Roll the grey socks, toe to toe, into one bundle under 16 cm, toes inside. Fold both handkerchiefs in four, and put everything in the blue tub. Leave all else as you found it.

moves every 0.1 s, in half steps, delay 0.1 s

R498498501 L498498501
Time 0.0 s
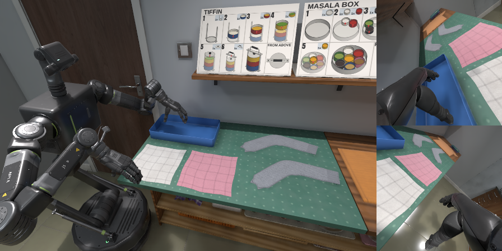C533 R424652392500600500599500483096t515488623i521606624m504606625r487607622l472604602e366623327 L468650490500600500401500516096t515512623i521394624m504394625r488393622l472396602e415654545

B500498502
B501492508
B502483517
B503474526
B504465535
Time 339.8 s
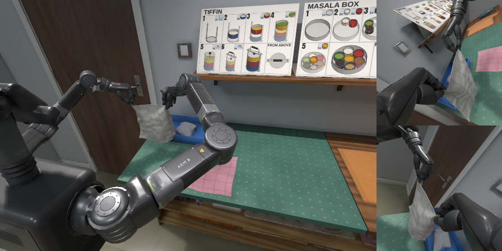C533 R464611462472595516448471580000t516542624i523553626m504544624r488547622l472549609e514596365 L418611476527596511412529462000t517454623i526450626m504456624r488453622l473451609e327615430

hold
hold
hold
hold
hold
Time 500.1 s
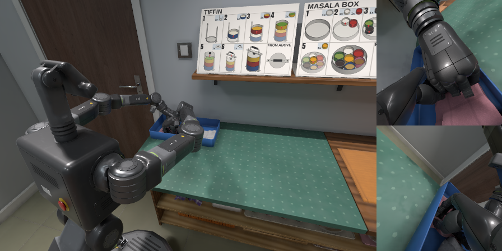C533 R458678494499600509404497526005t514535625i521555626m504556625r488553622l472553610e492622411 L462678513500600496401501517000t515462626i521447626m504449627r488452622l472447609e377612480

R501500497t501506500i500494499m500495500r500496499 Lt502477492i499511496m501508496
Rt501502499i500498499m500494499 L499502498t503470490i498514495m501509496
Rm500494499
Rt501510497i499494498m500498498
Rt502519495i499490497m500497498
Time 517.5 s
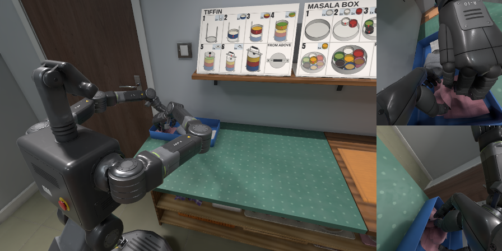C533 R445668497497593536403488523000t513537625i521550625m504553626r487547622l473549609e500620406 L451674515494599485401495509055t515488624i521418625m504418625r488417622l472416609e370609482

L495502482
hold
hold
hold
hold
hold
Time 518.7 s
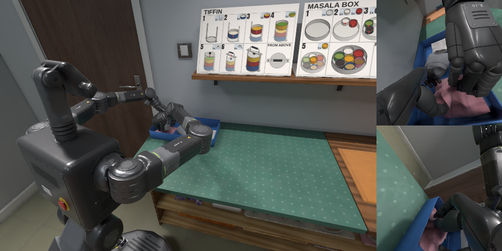C533 R444668497497592539403488520000t513537625i521550625m504553626r487547621l473549609e501621405 L451673517496598481400498509055t515488624i521418625m504418625r488417622l472416609e373611481

R501496497502498499500 L497476488499500517500
L493488476501500512500
L491502472501500504500
R499498498 L492514477501500497500
L494520484501500494500
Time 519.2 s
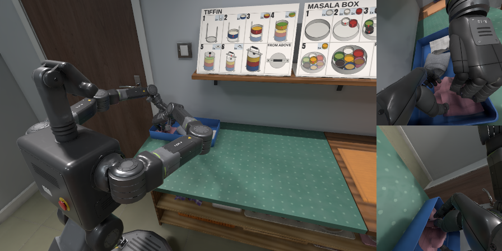C533 R445668497497591540402488518000t513537625i521550625m504553626r487547622l473549609e501621405 L450670514486597480401488509055t515488624i521418625m504418625r488417622l472416609e374607481

L498522489503500493500
L500514493
L499504496
hold
hold
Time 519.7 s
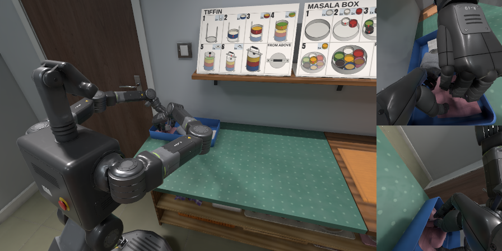C533 R444668497497591540402489518000t513537625i521550625m504553626r487547622l473549609e500621405 L450674513490598481401492509055t515488624i521418625m504418625r488417622l472416609e370609482

hold
R501498497 L506490508499502496500
R502500499497502502500 L511482517500502493500
R502502499492502503500 L514476524504500488500
R503504501487504502500 L514476524507500486500
R503506501481504500500 L509474525508500483500
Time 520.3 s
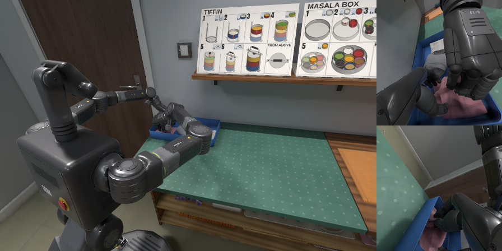C533 R445668498496592538403488519000t513537625i521550625m504553626r487547622l473549609e500621406 L452672516494598481401496509055t515488624i521418625m504418625r488417622l472416609e372609481

R504508502479504502500 L507474522508500483500
R504512502479504502500 L503470519507496478500
R504514502481502500500 L500466514505496478500
R506516501481502500500 L494464513503494476500
R506516501483502499500 L493464512501496476500
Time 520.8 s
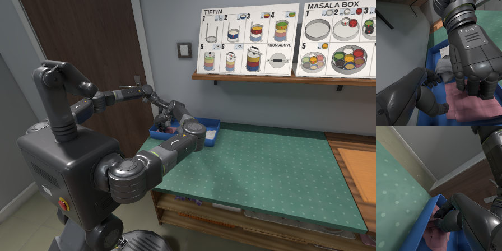C533 R446671498496597524403490524000t513537625i521550625m504553626r487547621l473549609e494621411 L454666521509599487401510508055t515488624i521418625m504418625r488417622l472416609e368610482

R506518501483502499500 L492466510501494476500
R504516499486502500500 L496468508500496478500
R503508498 L498478504500496486500
R502502496497500499500
R501498497
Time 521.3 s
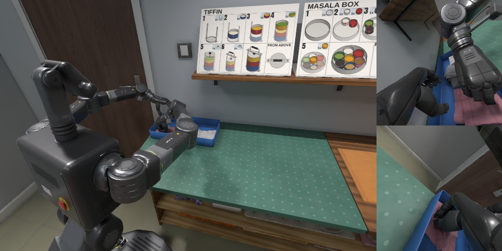C533 R447676498496599510404494527000t513537625i521550625m504553626r487547621l473549609e487621415 L453658525528595489404529504055t515488624i521418625m504418625r488417622l472416609e359611483

R501498497
R501496497500500500500
R501498497
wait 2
R501502497499500498500
R501506497497500495500
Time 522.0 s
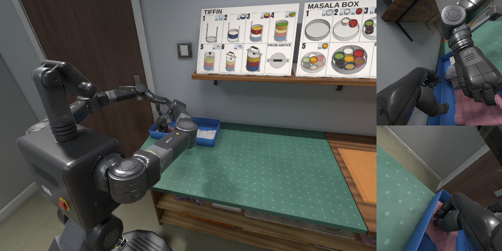C533 R447676498496599510404494526000t513537625i521550625m504553626r487547621l473549609e486621415 L453658525529595489405530504055t515488624i521418625m504418625r488417622l472416609e359611483

R499508496496500493500
R499508496497500495500
R501506497498500497500
hold
R501502497
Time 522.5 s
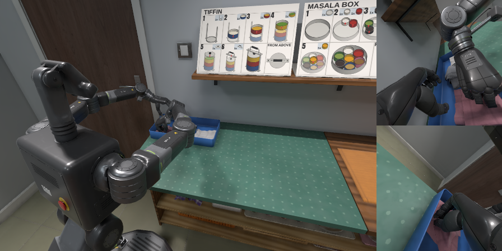C533 R447677498500600507404498526000t513537625i521550625m504553626r487547621l473549609e484621416 L453658525529595489405530504055t515488624i521418625m504418625r488417622l472416609e359611483

hold
hold
R502502496499500496500t503520493i499493497m500495497r500503501l499502500
R505502497500500493500t502504497i500507501m500507499r500509501l497512502
R507502496499500491500t502486499i500520501m500519499r499525501l498525501
R508502494498500494500t502480499i501528501m500523500r499530501l500525499
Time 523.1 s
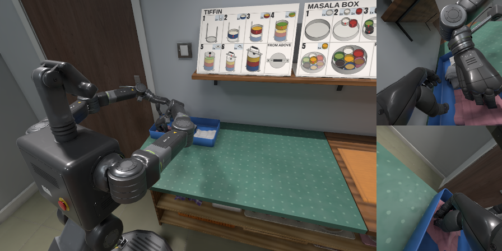C533 R447677498503600507403501526000t513537625i520550625m504554626r487550622l472553610e483620417 L453658525529595489405530504055t515488624i521418625m504418625r488417622l472416609e359611483

R506498494t501478500i500525499m500517500r500520499
R506500494t500489500i500521497l502509499
R507500496i500514496
R507498496l501502500
R507498496i500499500
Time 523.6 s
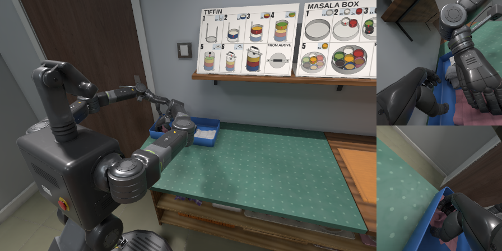C533 R449678498505600506404503526049t515516624i521582624m504577625r487578622l472580610e484620416 L453658525529595489405530504055t515488624i521418625m504418625r488417622l472416609e359611483

R507498493i500493503
R507498493
R508498494i500495501
R507498496i500497500
R507498496
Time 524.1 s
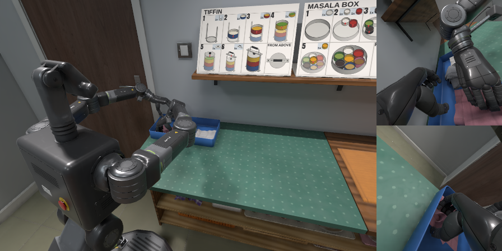C533 R450678497505600506404503526047t515516624i521579625m504577625r487578622l473580609e485620416 L453658525529595489405530504055t515488624i521418625m504418625r488417622l472416609e359611483

R507498496501500502500
R508498494
hold
hold
hold
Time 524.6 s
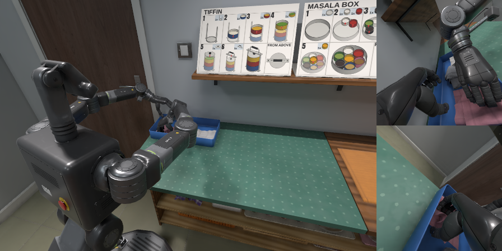C533 R452678497504600506404503526047t515516624i521577625m504577625r487578622l473580609e486620415 L453658525529595489405530504055t515488624i521418625m504418625r488417622l472416609e359611483

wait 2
R503472498501502504500m501500500e504484499
R505446497502504506500
R515430490504508509500 L499496496
R524436479503512512500m499500500
R537446468503518512500m499500500
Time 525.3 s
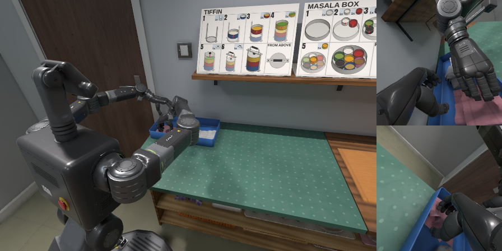C533 R453670496501600507404499529046t515516624i521577625m505577625r487578622l473580609e490616414 L453658525529595489405530504055t515488624i521418625m504418625r488417622l472416609e359611483

R543452464503520512500
R546458460503522512500e568488443
R546460457503522512500
R539464462502520511500
R534472468501516509500
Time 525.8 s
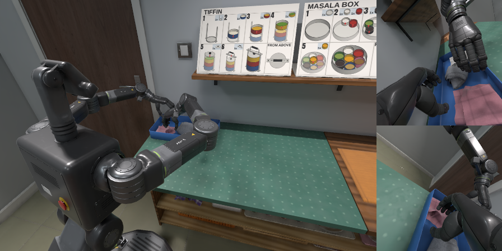C533 R462659489493599511411488544046t515516624i521577625m504577625r487578622l473580609e507613400 L453658525529595489405530504055t515488624i521418625m504418625r488417622l472416609e359611483

R519482482
hold
R499496498
hold
hold
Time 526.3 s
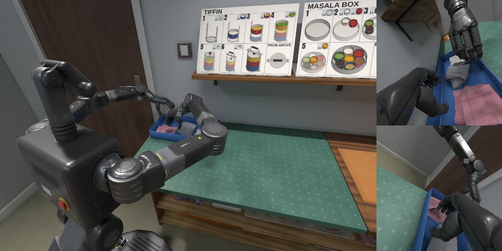C533 R467655485489599512415485550046t515516624i521577625m504577625r487578622l473580609e513613395 L453658525529595489405530504055t515488624i521418625m504418625r488417622l472416609e359611483

R481508508498492497500t500498500i500502500m500502500r500502500l500502500
R464518522497484492500
R448524530495478489500t500499500i500502500
R449524531497476488500
R448524530497476488500e429498564
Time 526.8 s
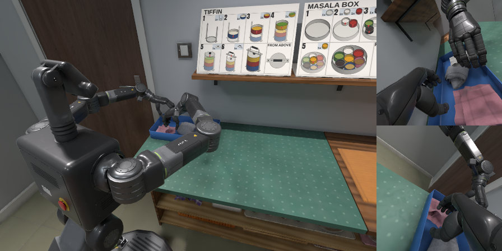C533 R461658488492599509410489543050t515514624i521579625m504579625r487579622l473582609e506613401 L453658525529595489405530504055t515488624i521418625m504418625r488417622l472416609e359611483

R449526529495478489500e424498560
R456532524496482491500e429504549
R463542520498488494500
R474548512501494497500
R483552504
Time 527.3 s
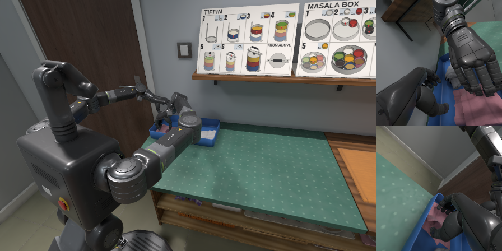C533 R450666495500600505404498527050t515514624i521579625m504579625r487579622l473582609e490614414 L453658525529595489405530504055t515488624i521418625m504418625r488417622l472416609e359611483

R494546499
R498536497
R501518497
hold
hold
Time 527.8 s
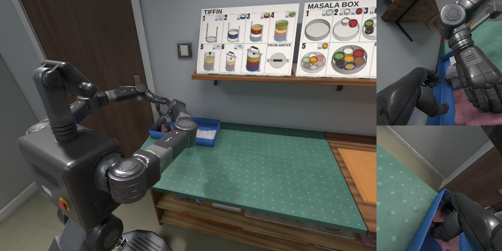C533 R448676496500600505404498526050t515514624i521579625m504579625r487579622l473582609e486620415 L453658525529595489405530504055t515488624i521418625m504418625r488417622l472416609e359611483

hold
hold
hold
R499496496
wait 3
R499498498t500506500i500495500m500494500r500494500l500495500
R496498498t500512500i500489500m500489500r500489500l500490500
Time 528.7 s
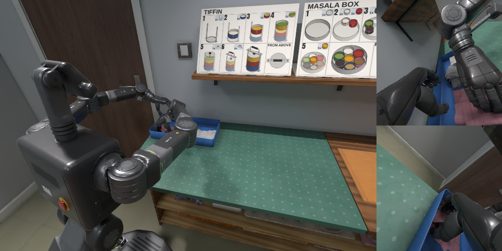C533 R448677496500600505404498526050t515514624i521579625m504579625r487579622l473582609e486620415 L453658525529595489405530504055t515488624i521418625m504418625r488417622l472416609e359611483

R494498499t500512500i500488500m500488500r500488500l500489500
R492498498t500504500i500495500m500496500r500494500l500494500
Rt501512497i500494499m500496499r500495500l500494500
R494496499t503529490i500485496m501492497r500495500l500494500
R494496499t505541480i499478492m501487495
